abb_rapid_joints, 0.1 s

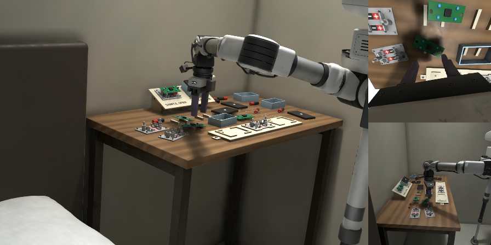R joints -72 105 93 103 76 84 -47, 709 167 67, 0 -1 -100, 28 -96 1, 58. Torso joints 528. Base. Camera -402 1391 480, 67 -70 -27, -70 -71 9
MoveAbsJ [-72.0,104.9,92.7,103.5,75.8,83.7,-46.9], vmax, fine, tool0;
g_MoveTo 57.9;
Set_torso [528.0];
Set_base [0.0,0.0,0.0];

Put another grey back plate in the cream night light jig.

MoveAbsJ [-71.0,105.6,95.4,94.9,74.8,83.6,-61.3], vmax, fine, tool0;
